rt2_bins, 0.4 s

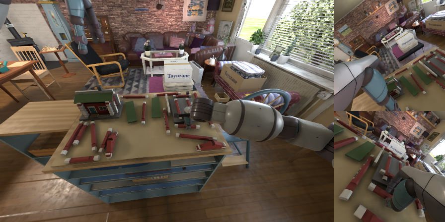R 651 -180 893, 0 0 -100, 98 -18 0, 17, tips 21 39 154, 30 76 155, 5 76 155. L 670 192 1330, 0 0 -100, -100 0 0, 119, tips 22 14 152, 30 -130 154, 6 -130 154. Base. Head -6 42. Camera 213 -9 1414, 74 -8 -67, -11 -99 0

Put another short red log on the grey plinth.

0 135 127 148 128 128 130 255 129 138 125 127 122 126 129 125 126 128 128 128 128 128 128 0 128 128 128 128 128 128 128 128 128 128 128 128 128 128
